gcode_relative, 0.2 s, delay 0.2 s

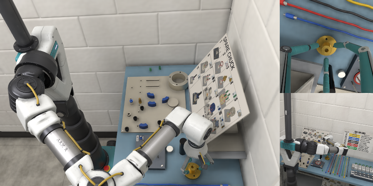R 580 -264 45, 0 0 -100, -97 24 0, 47, tips 0 -30 199, 26 15 200, -26 15 200. Base. Camera 482 -727 1073, -10 64 -76, 99 5 -9

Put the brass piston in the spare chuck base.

G4 P0
